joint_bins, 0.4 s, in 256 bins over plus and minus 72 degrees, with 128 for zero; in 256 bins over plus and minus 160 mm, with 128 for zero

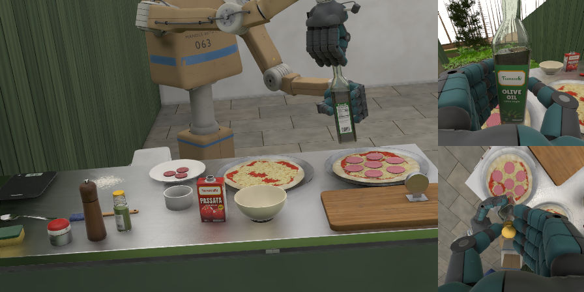R joints 88 2 37 19 -111 114, 701 -2 372, 11 6 -99, 2 -100 -6, 21, tips 0 -32 180, 43 16 184, 14 16 184, -14 16 184, -43 16 184. L joints 26 5 70 92 -45 0, 713 26 194, 63 -78 0, -77 -62 -12, 55, tips 0 45 180, 43 -36 184, 14 -36 184, -14 -36 184, -43 -36 184. Torso joints 669. Camera 1755 -1454 741, -71 62 -34, 68 73 -10

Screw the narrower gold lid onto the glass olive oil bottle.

127 128 130 128 127 128 45 128 118 130 128 134 129 128 134 129 128 134 129 128 134 129 128 128 128 128 128 128 66 128 128 128 128 128 128 128 128 128 128 128 128 128 128 128 128
